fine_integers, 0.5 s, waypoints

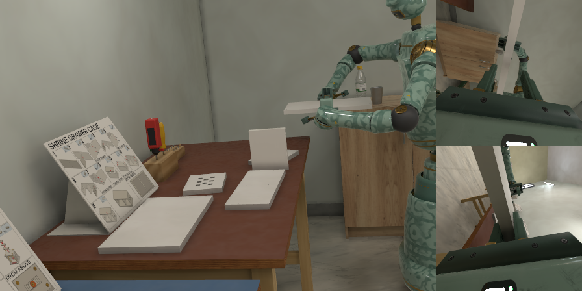R 476 -58 949, 0 100 -2, 0 2 100, 17. L 471 134 954, -1 -100 -1, -1 -1 100, 50. Base. Camera 416 2278 1297, 23 -95 -21, -97 -22 -11
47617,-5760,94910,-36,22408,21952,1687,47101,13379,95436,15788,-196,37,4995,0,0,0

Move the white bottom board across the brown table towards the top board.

47572,-5752,95108,-30,22212,22157,23,47098,10104,94451,15665,-204,44,4995,-17,-4,1
